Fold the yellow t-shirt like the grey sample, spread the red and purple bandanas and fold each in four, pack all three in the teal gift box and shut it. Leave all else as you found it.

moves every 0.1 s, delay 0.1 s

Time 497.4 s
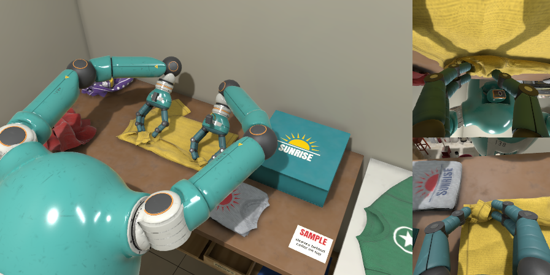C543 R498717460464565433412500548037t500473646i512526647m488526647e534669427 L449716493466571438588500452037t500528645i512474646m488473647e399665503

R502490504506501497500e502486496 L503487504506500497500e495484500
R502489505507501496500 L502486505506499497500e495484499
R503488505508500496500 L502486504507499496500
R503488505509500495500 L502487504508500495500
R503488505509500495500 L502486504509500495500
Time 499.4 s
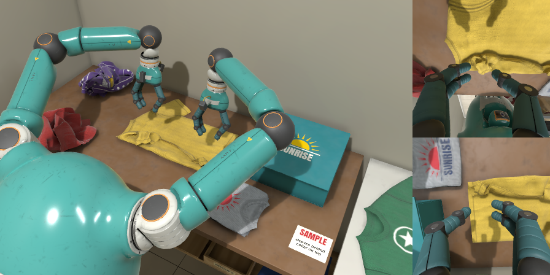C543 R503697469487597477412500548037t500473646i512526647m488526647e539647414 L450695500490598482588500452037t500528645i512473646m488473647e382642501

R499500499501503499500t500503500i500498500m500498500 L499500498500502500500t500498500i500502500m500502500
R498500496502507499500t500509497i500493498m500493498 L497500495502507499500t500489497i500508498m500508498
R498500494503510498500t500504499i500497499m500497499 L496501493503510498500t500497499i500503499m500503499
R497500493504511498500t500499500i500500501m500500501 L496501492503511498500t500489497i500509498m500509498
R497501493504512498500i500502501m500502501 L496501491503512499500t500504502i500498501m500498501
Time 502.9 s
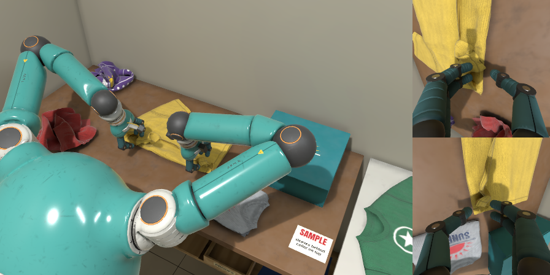C543 R495710452520591537543458580032t500475645i512524647m488524646e546641395 L440712478520591537457542420031t500525646i512477646m488477646e371645502

hold
hold
R500501500 L500501501
R501503501 L500503501
R501505501500500499500 L501504502501500500500
R500505501 L501505502
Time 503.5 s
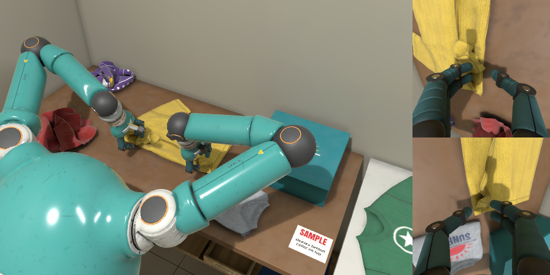C543 R495711453520591537544458580032t500475645i512524647m488524646e546641395 L440713478520591537457542420031t500525646i512477646m488477646e371646503

R500505501 L501505502
R500506501 L501505501
R500506501 L501505501
R500506501 L500506502
R500505501 L500506502500500499500e499501500
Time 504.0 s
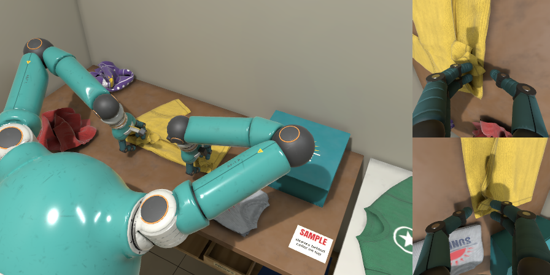C543 R495714453521591537543458579032t500475645i512524647m488524646e546643397 L441716479520591537456542420031t500525646i512477646m488477646e372647503

R501505501 L501505502
R501505501 L501504502
R500505501 L501505502
R500504501
hold
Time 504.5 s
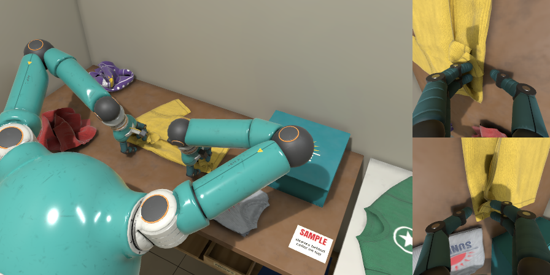C543 R495717454521591537543458580032t500475645i512524647m488524646e546644399 L441719480521591537457543421030t500524645i512477646m488477646e371649504

R500499500 L500500500
hold
Lt500502500
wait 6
R501500501t500504500i500495500m500495500 L500501501t500496500i500504500m500505500
R501500502 L501501502
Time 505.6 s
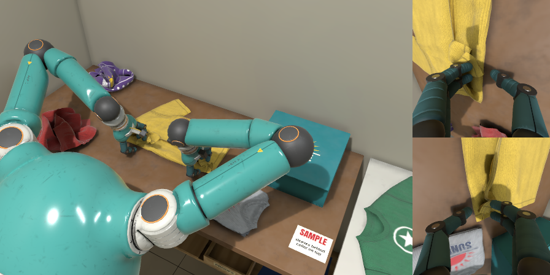C543 R495717454521591537543458580032t500475645i512524647m488524646e546644399 L441719480521591537457542420031t500525645i512477646m488477646e371649504

R501500502t500504500i500495500 L502501503t500496500i500504500
R501500502t500504500i500495500m500495500 L502501503t500496500i500504500m500505500
R501500502t500504500i500495500m500495500 L501500503t500496500i500504500
R501499502t500504500i500495500m500495500 L501500503t500496500i500504500m500505500
R501499502t500504500i500495500m500495500 L501499502t500496500i500504500m500505500
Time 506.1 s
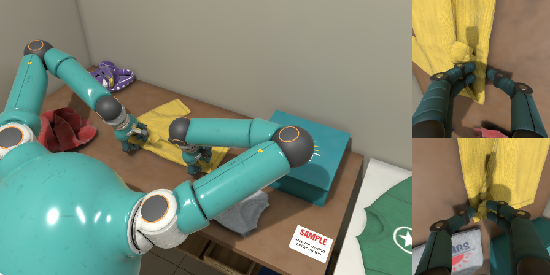C543 R496717455521591537543458580017t500482645i512516647m488516646e546645399 L442719482520591537457542420018t500518645i512483646m488484646e371649504

R501499502t500504500i500495500m500495500 L501498501t500496500i500504500m500505500
R501499502t500504500i500495500m500495500 L501497501t500496500i500504500m500505500
Rt500504500i500494500m500495500 L501497502t500496500i500504500m500505500
R501499501t500504500i500494500m500495500 L501497502t500496500i500504500m500505500
R501499501t500504500i500494500m500495500 Lt500496500i500504500m500505500
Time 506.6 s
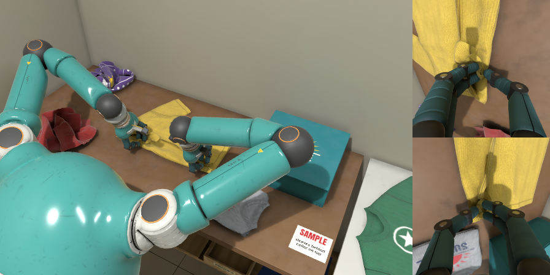C543 R496717456521591537543458580004t500488645i512508647m488509647e546644398 L442718483520591537457542420006t500512645i512489646m488491647e371649504

R500498501t500504500i500494500m500495500 L500498500t500496500i500504500m500505500
Rt500504500i500494499m500495500 Lt500496500i500505500m500505500
Rt500505500m500495500 Lt500496500i500505500m500506500
Rt500505500m500496500 Lt500495500i500505500
Rt500506500 Lt500494500i500506500
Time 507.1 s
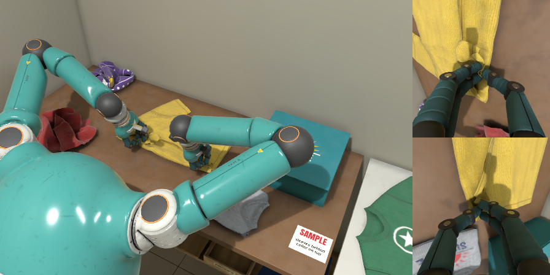C543 R496716456521591537543458579000t500492646i512504648m488503647e546644398 L442717483520591537457542420000t500509646i512493647m488496648e370648503

Rt500505499i500497499 Lt500497499i500503499m500505498
Rt500508496i500492497m500493497 Lt500490495i500508496m500510495
Rt500514492i500486494m500488494 Lt500484492i500513494m500514493
Rt500518490i500483492m500485493 Lt500480490i500516493m500517492
hold
Rm500487493 Li500515493m500516492
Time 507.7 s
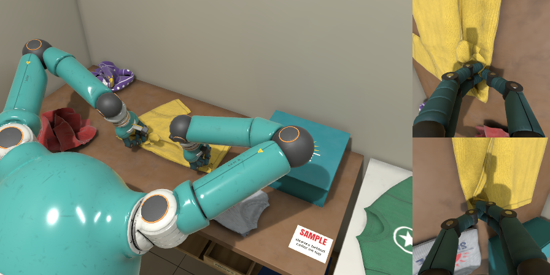C543 R496716456521591537543458579000t500497645i512497646m488501647e546644398 L442717483520591537457542420000t500507646i512495647m488497648e370648503

hold
Ri500491495
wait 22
R500499499t500513493i500492495m500488494
R500498499t500502497i500503498m500499497
R499497499t500485500i500519501m500515500
R499496498t500480501i500525501m500524500
R499496497t500477502i500521502
R499497497i500515501m500514500
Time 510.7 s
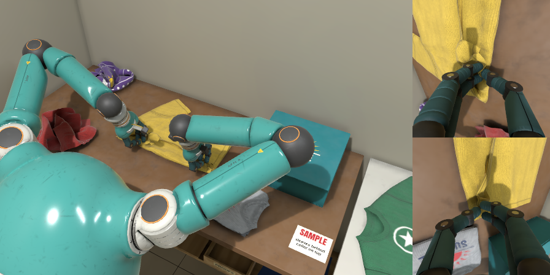C543 R496715455521591537543458580008t500486644i512511646m488512646e546644398 L442717483520591537457542420000t500507646i512495647m488497648e370648503

R499497497
R499497497
R499497497
R499497497
R499498497
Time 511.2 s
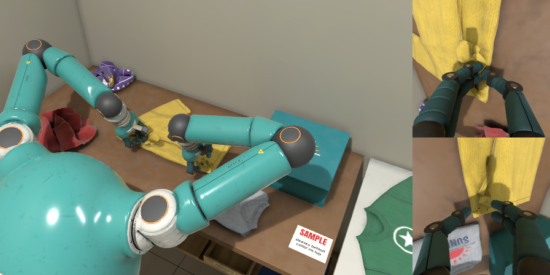C543 R496713454521591537543458579036t500473645i512525647m488526646e546643397 L442717483520591537457542420000t500507646i512495647m488497648e370648503

R499499498
hold
hold
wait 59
R500500501499500501500
R501499503498500502500
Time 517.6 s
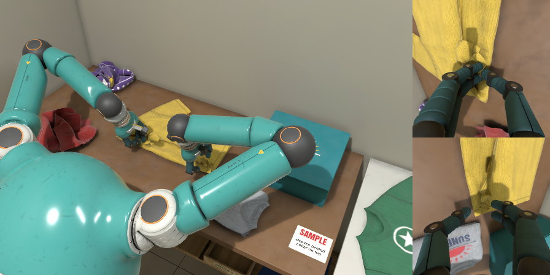C543 R495712453521591537543458580036t500473645i512526647m488526646e546642396 L442717483520591537457542420000t500507646i512495647m488497648e370648503

R502500505496500503500
R502500505494500503500
R502500506493500503500
R502500506493500504500
R502501506493500504500
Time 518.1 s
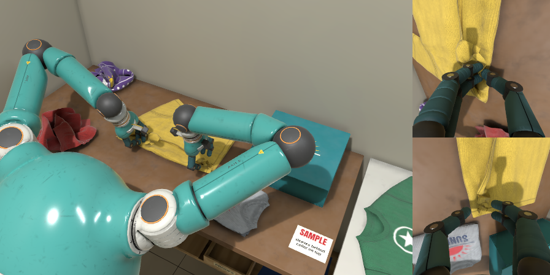C543 R496713455516595527546468583036t500473645i512526647m488526646e546643397 L442717483520591537457542420000t500507646i512495647m488497648e370648503

R502502506493500504500
R502502506492500505500
R502502505492500505500
R502503504493500504500
R501504503496500503500e498500504
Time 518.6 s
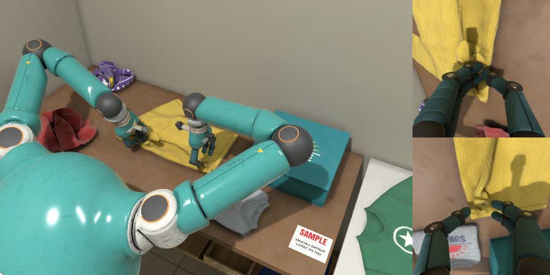C543 R497714458507599513548485587036t500473645i512526647m488526646e546645399 L442717483520591537457542420000t500507646i512495647m488497648e370648503

R501505502498500501500
R501505501499500500500
R501506501
R501506501
R500506501
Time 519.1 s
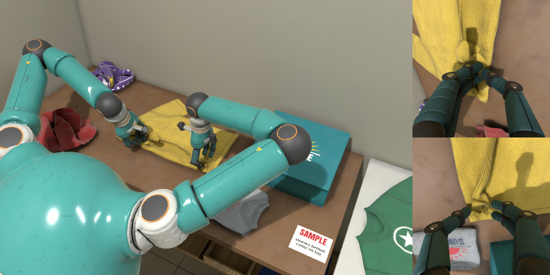C543 R498717459505599510548489587036t500473645i512526647m488526646e546645401 L442717483520591537457542420000t500507646i512495647m488497648e370648503

R500506500
R500505500
hold
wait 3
R500500499t500504500i500495500m500495500
R499500498
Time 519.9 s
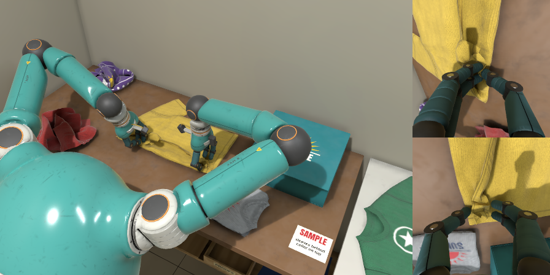C543 R498719459505599510548489587036t500473645i512526647m488526646e546647402 L442717483520591537457542420000t500507646i512495647m488497648e370648503

R499500498t500504500i500495500
R499500498t500504500i500495500m500495500
R499500497t500504500i500495500
R498500497t500504500i500495500m500496500
R498500498t500504500i500495500m500495500
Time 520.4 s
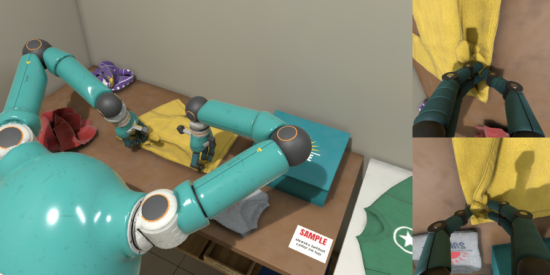C543 R497719458505599510548489587023t500479645i512518647m488519646e546646401 L442717483520591537457542420000t500507646i512495647m488497648e370648503

R499501498t500504500i500495500
R499501498t500504500i500495500m500495500
R499500497t500504500i500495500m500495500
R498500497t500504500i500495500m500495500
Rt500504500i500495500m500495500
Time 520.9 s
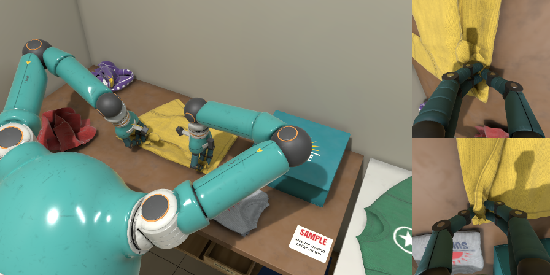C543 R496719456505599510548489587010t500485645i512511647m488513647e546646401 L442717483520591537457542420000t500507646i512495647m488497648e370648503

R499500499t500504500i500494500m500495500
Rt500504501i500494500m500495500
Rt500504501i500494500m500495500
Rt500505500i500494499m500494500
Rt500507499m500494499
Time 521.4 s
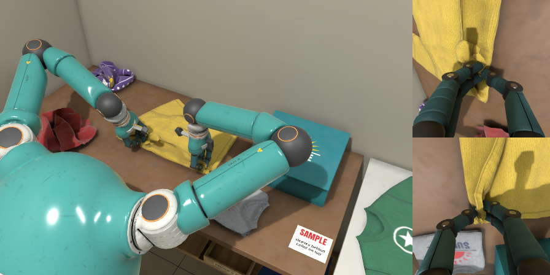C543 R496719456505599510548489587000t500489646i512505648m488507647e546646401 L442717483520591537457542420000t500507646i512495647m488497648e370648503

Rt500506497i500494497m500496498
Rt500513494i500488495m500491495
Rt500518491i500484492m500486493
Rt500520490i500483492m500485493
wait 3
L500497500499500501500
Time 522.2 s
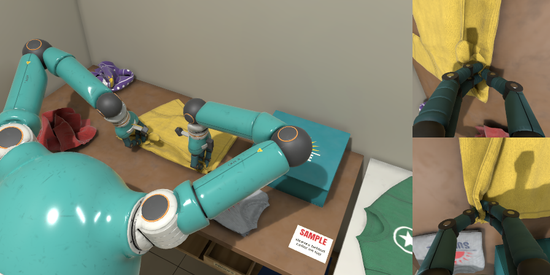C543 R496719456505599510548489587000t500491646i512504648m488505647e546646401 L442717483520591537457542420000t500507646i512495647m488497648e370648503

R500499500 L500494500
R500498499499500501500 L500492500498500501500
R500497499 L500492500497500501500
R500497499 L499491500497500502500
R499497499 L498490500497500502500
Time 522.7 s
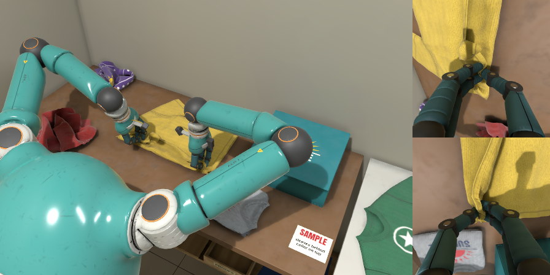C543 R496718456505599509548490587000t500491646i512504648m488505647e546646400 L442714483519592534456539419000t500507646i512495647m488497648e369647503

R499497498 L499489499497500502500
R499496497 L499489498496500502500
R499496497 L498488498496500502500
R499497498 L498487498496501502500
R499497497 L498488498496500503500
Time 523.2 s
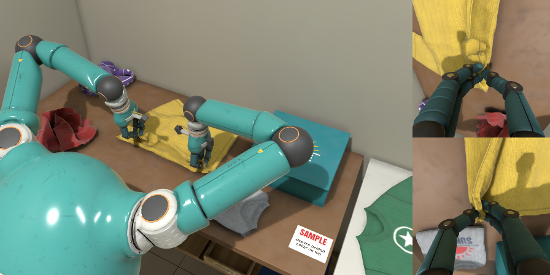C543 R495716454505599509548490587000t500491646i512504648m488505647e546645399 L441707482515595528454531417000t500507646i512495647m488497648e367644502

R499497496 L497488498496500503500
R499497496 L497487497496500502500e496492496
R498497496 L497487496497500502500
R498498496 L497488495497500502500
R498498496 L496489495497500502500
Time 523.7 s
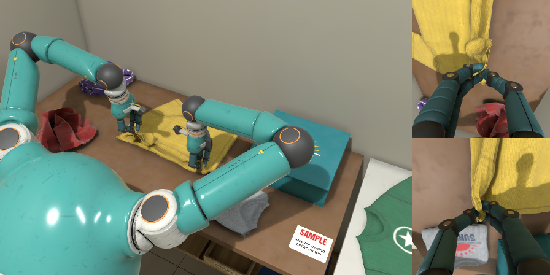C543 R494715452504599509548490587000t500491646i512504648m488505647e547645398 L439700480511597521453524415000t500507646i512495647m488497648e365641500

R498498495 L495489496497500502500
R497498494 L496489495497500501500
R497498494 L496490494498500501500
R498498495 L495491495498500501500
R498499495 L496492495498500501500
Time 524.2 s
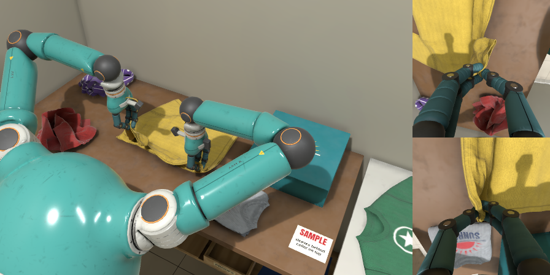C543 R493714449504599509548490587000t500491646i512504648m488505647e547644397 L437695477509598516452518414000t500507646i512495647m488497648e364638499

R498499496499500500500e499495499 L496493495498500501500
R498499496 L497493496498500502500
R498499497 L497494497
R499500498
hold
